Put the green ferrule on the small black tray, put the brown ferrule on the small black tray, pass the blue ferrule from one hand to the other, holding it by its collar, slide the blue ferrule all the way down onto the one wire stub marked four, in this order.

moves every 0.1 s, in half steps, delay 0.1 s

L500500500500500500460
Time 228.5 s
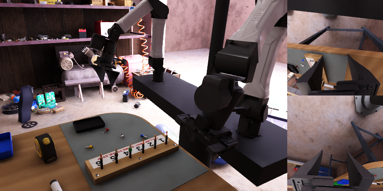C522 R453588506473592472576503435075 L541587368464593505553525419075

L497490498497500501460
L492474497493502503460
L476458493489504505478
L449450490486508507500
L425448486482510509500
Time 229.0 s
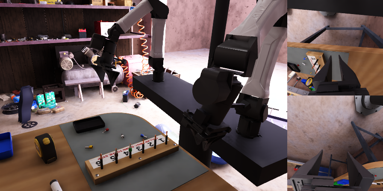C522 R453588506473592472576503435075 L539583368463593503551523417022

L410452488479512510500
L402460487478512507500
L397468489478512507500
L395474487479512510500
L391478490478514512500
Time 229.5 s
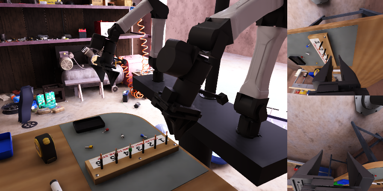C522 R453588506473592472576503435075 L518574366457590492541512409022

L394482489478514512500
L395486487478512512500
L406494490483510508500
L422502494
L451510498497502501500
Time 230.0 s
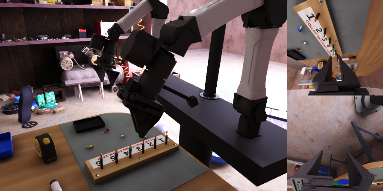C522 R453588506473592472576503435075 L495572364449585484531501405022

L477514499
L490512501
hold
L497510501499498497500
L500510500
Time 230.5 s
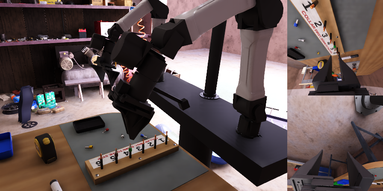C522 R453588506473592472576503435075 L492573364449584484531500405022

hold
hold
L497510501
L497522501501500498500
L496534499
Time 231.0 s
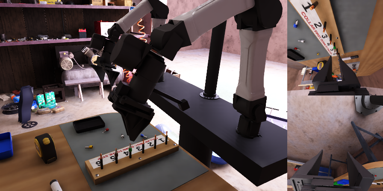C522 R453588506473592472576503435075 L492574364450585484531500405022

L497544501501502498500
L501548503
L502544504
L503534502
L502526504
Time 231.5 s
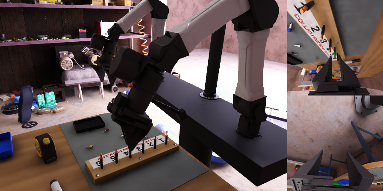C522 R453588506473592472576503435075 L491581364449585484531501405022

hold
hold
hold
L503512502502502497487
hold
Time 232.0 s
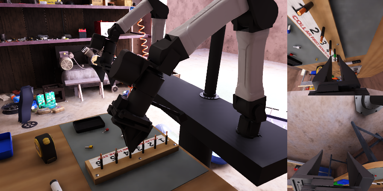C522 R453588506473592472576503435075 L491582364449585484531501405021

L502512504
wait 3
L501502503500502500500
L499492502
L496478499499502502500
L494462501499502504500
L493446503498502506500
L489438509498506506500
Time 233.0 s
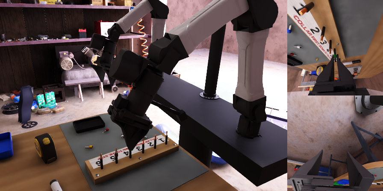C522 R453588506473592472576503435075 L491580364450585484531501405009

L476454525499508502500
L459478547499512497500
L439494570501518496500
L425504582502522497500
L422512587501524498500
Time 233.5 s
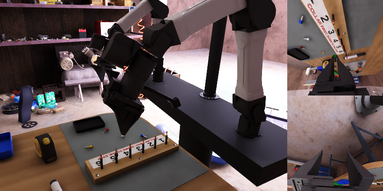C522 R453588506473592472576503435075 L483574373448585489521500402009

L423518590499526497500
L424522591501526496500
L423522590499528497500
L423524590499528497500
L421530592499528497500
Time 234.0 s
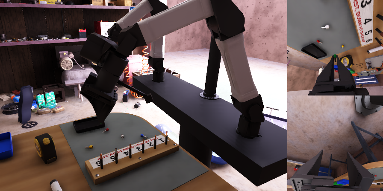C522 R453588506473592472576503435075 L466577392447585499503501400009

L430536583499524497500
L440542571499518497500
L455544556499512497500
L467542543
L486538524
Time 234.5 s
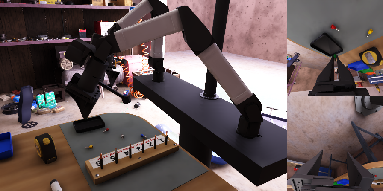C522 R453588506473592472576503435075 L450583409446584506488500401009

L497532512501502496500
L501522506
hold
L499516504
hold
L501516506499500497500
L498514503498502499500
L493514503
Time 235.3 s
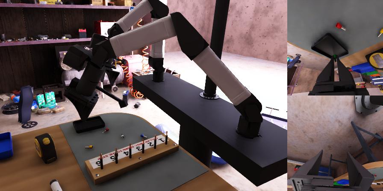C522 R453588506473592472576503435075 L449587412448585507486500401009

L493524503497504498500
L493532503495504497500
L496532502
L495526504496502499500
L495520504
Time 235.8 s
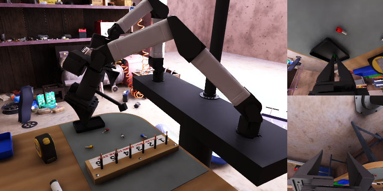C522 R453588506473592472576503435075 L448591412449586507485499401009

L498522503
L502524501
hold
hold
L504522501496502495513
hold
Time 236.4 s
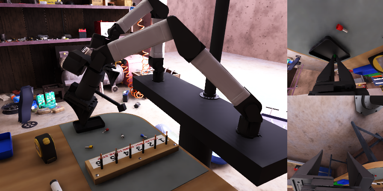C522 R453588506473592472576503435075 L447591412448585506485498401009

hold
L503520502498502496500
L503518502
L501500503498500499500
L500480500502496501500
L514462483502490501500
L527446463502486501500
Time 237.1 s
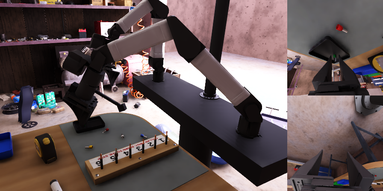C522 R453588506473592472576503435075 L448590411449586505487498401022

L538430439501480506500
L544426416502474508500
L552436405503472507500
L557450401502472504500
L560464403502474504500
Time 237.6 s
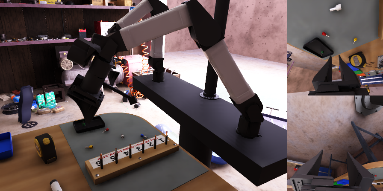C522 R453588506473592472576503435075 L459578393447585498505500400022

L562468407502476504500
L564470408502476504500
L562472407502476504500
L561476409502476504500
L560480415502478504500
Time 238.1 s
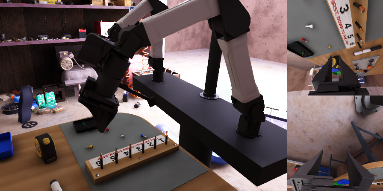C522 R453588506473592472576503435075 L473574371449585488524501403022

L551486428499486504500
L538492444499494504500
L524498461
L514502476
hold
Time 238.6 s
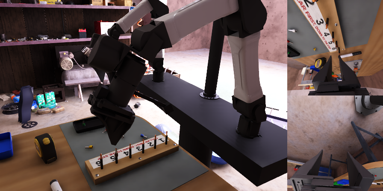C522 R453588506473592472576503435075 L481574359449585485530501405022

L503494495
hold
hold
L503502495499498502500
L506512494499496502500
L508526496
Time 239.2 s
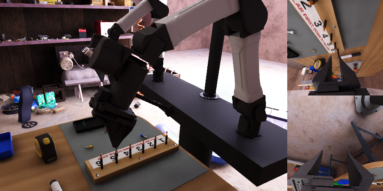C522 R453588506473592472576503435075 L482576358450585485531501405022

L507532497500496500500
L503532499
L500528500498496499500
L502530497
L504528498
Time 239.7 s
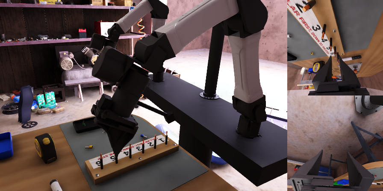C522 R453588506473592472576503435075 L482580358449584483532501405022

L503524502
hold
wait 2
L507518500501500496500
L509520501500502493500
hold
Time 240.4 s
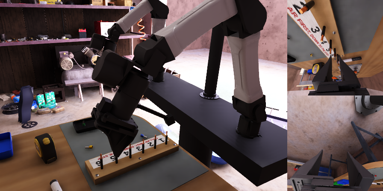C522 R453588506473592472576503435075 L483582358449585484532501405022

hold
hold
L507512500501502496487
hold
L505512503
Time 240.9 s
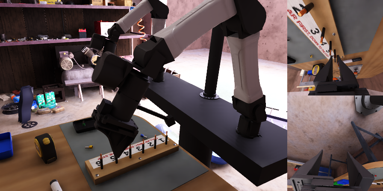C522 R453588506473592472576503435075 L483583358450585484531500405009

L505512503501500496497
L507512500501500496500
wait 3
L502502501499500497500
L500492500498500499500
L499478497499500502500
L497464498498500503500
L494448501497502505500
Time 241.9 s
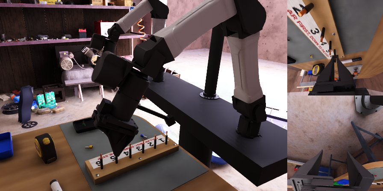C522 R453588506473592472576503435075 L483582358450585484531500405008

L495438504497502505500
L485452526499508502500
L472474553501514498500
L459488579499520497500
L451498595498524499500
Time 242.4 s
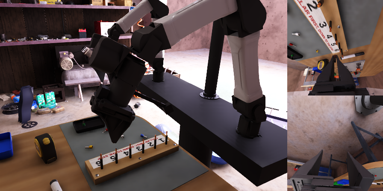C522 R453588506473592472576503435075 L479574367449585488523500403008

L450512604499526497500
L452522607501526496500
L452524607501528496500
L454522609501530498500
L451522609501530498500
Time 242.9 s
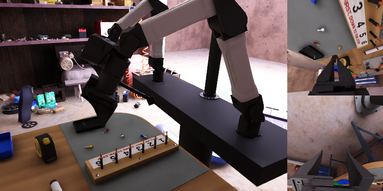C522 R453588506473592472576503435075 L468577391448585500501500400008

L449524608500528500500
L448530600500526500500
L455534585500522500500
L465538566
L478540548498506499500
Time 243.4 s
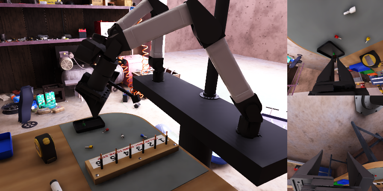C522 R453588506473592472576503435075 L458583412448585509484500401008

L487538530
L492530516498500499500
L496520507
hold
hold
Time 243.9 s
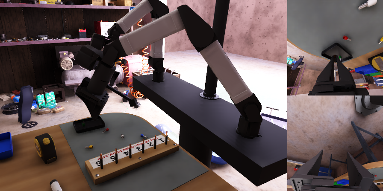C522 R453588506473592472576503435075 L457587415449585509483500402008

hold
L496518499502498497500
L489522498505498496500
L487526501508500496500
L488526499509500497500
L491520496
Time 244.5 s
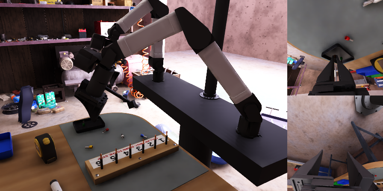C522 R453588506473592472576503435075 L456590416450586511482502402008

L492514494506498499500
hold
hold
R500500500500500500460 L496512499501498498511
R500500500500500500460
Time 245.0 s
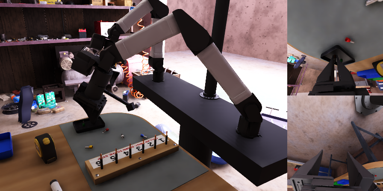C522 R453588506473592472576503435075 L455591415451586514482505402009

R499500502500500500463
hold
R501498498 L497512498
R503492495498494503500 L498496496501500498500
R504482493496490507500 L502476497498504499500
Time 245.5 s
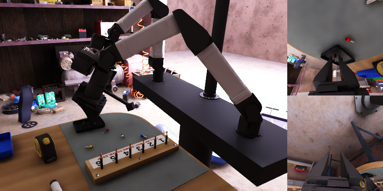C522 R453587506473592471576503435034 L455591415450586514482506402019

R503470485491484513500 L517460492498510496500
R501464474489480517500 L534444485497514493500
R501462462487476520500 L554430476496518495500
R501462455486474522500 L568422471496520499500
R503460452484472523500 L585438463496522499500
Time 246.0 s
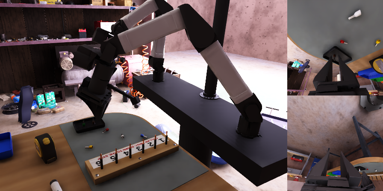C522 R453580501466586461583508445034 L463584412457589515473504404019

R502460451484472523500 L597462459494522494500
R500462450486472524500 L604490457494524491500
R498466448486472524500 L604508459494524491500
R500468450486472524500 L601526461494522491500
R502470453487474523500 L587534464496520492500
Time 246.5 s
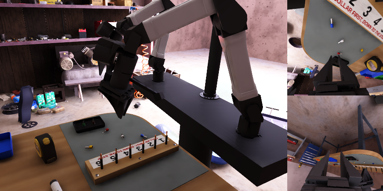C522 R452572490462574445591519462034 L484580403465592518457501410019

R503474459489478519500 L562540472
R505478465491482518500 L539538481500506500500
R503486473492486512500 L520530492
R502490482494490508500 L509520497500502500500
L504508498
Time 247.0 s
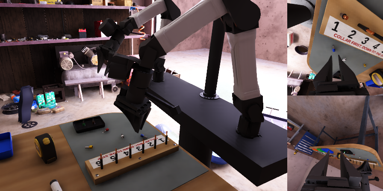C522 R452567483461565435592528473034 L496589398471594518450501413019

R504498493
hold
L503502499
L503504499
L503510499501504498500
L502516501502504497500
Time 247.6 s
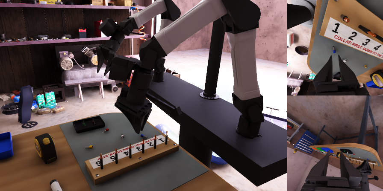C522 R452567482461565434592529473034 L496590398471594518450501413019

L504524501502506494500
L506526502501506491500
L504524501
L503518499501504496500
L502512501502504497500
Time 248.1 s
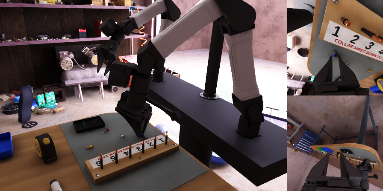C522 R452567482461565434592529473034 L498594398475595519448503415019

L503512499502504497500
hold
hold
L498508503503502499500
L495506504503502502500
L495506504
R503498495
hold
hold
L492504504
L491500506504502505500
L489500505
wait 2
L488500507
L487498506506502506500
hold
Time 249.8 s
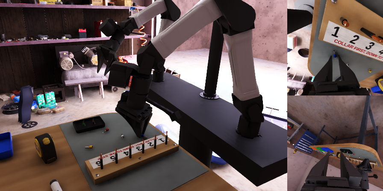C522 R452567482461565434592529473034 L497594398475595519447503415019

hold
L490498508504502505500
L491496506
L492498504
L493498507505502503500
hold
hold
L490496508504502505500
hold
L489496505
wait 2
L488496507506502506500
hold
L489496505
hold
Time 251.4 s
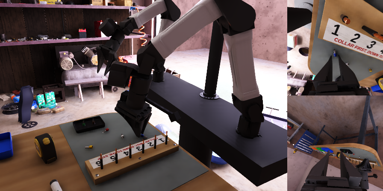C522 R452567482461565434592529473034 L497593398474594521447504416019

hold
L499498497500500500500
L506498494497500498500
L507498493
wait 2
L501484496499500502503
L499470494498500503500
L496462495
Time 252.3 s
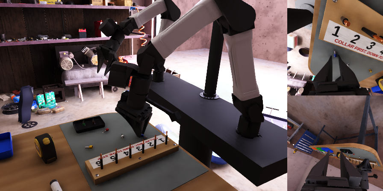C522 R452567482461565434592529473034 L498593398476595520447504415022

L492462494
hold
hold
hold
L493500493499498502500
L493514493498496499500
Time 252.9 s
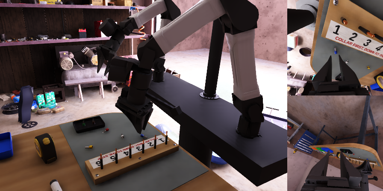C522 R452567482461565434592529473034 L498590398476595520447504415022

L492522494
L492526494498496496500
L494522494
L496518495
L495512497498496499500
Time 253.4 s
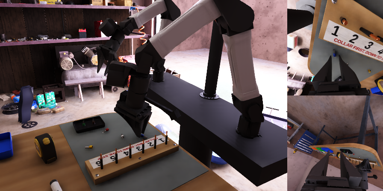C522 R452567482461565434592529474034 L497593397477595519448505415022

L493510496
L493508496500496500500
hold
hold
L493506500502498501500
L491504503503500502500
L491502503
hold
hold
L489502502
L488498504504500505500
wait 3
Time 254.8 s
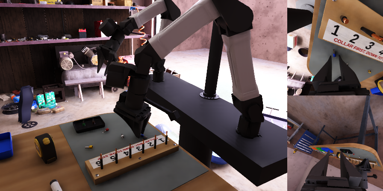C522 R452567482461565434592529474034 L497593398476595520448505414022

L493500503
hold
L499500497500500500500
L504500493497500498500
L504500493
hold
L502500497
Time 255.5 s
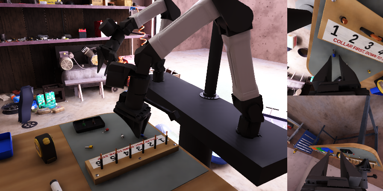C522 R452567482461565434592529474034 L497594397476595519449504414022

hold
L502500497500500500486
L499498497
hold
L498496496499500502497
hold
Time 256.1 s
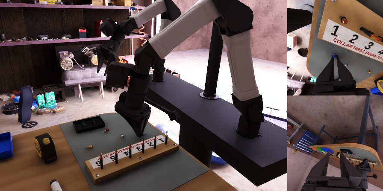C522 R452567482461565434592529474034 L497593397476595519449504414008

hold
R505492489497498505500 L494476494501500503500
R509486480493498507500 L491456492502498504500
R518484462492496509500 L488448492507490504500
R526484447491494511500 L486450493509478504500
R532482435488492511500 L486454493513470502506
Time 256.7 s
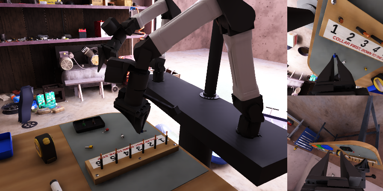C522 R454564476460560430591532475034 L496588396476595520454507411009

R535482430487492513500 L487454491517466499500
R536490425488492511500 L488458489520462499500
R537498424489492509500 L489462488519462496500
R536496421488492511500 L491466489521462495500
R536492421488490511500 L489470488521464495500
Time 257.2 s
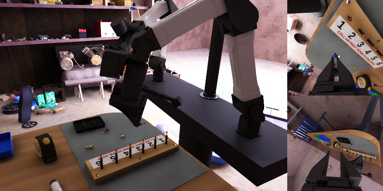C522 R462560458460548422590538477034 L494580394472593526481521404008

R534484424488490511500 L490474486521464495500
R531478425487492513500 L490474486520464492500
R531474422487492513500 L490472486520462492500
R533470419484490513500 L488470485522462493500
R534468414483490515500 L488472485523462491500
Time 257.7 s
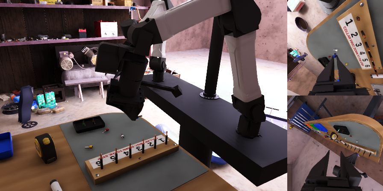C522 R470557441462537415587545481034 L492573390468590530510535407008

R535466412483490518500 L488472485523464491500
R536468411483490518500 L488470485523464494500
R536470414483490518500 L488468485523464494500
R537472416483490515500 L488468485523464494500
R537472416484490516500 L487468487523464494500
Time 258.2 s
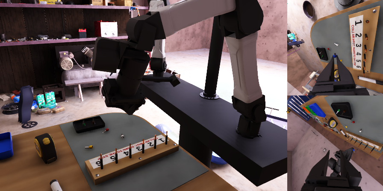C522 R478551422465522409583553481034 L490567387463586535537548421008

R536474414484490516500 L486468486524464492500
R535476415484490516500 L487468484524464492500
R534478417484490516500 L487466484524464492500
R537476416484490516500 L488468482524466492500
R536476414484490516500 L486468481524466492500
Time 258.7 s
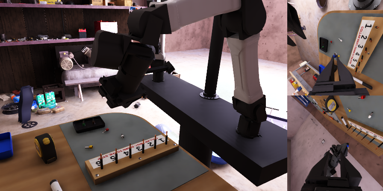C522 R485547405471509405578560481034 L487560384458582538557557441008

R534478414486490514500 L486468481526466493500
R529484418491494511500 L487468484526466493500
R527488424 L488470485526468493500
R523490434498498503500 L489472488521474495500
R516496448 L491474489517478497500
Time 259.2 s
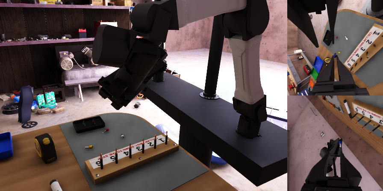C522 R492542386476498403574565480034 L485553380451577541573562471008

R508504462 L493478493513484499500
R505508474 L494480494510490499500
L496482495506494502500
R504508491
L497490498
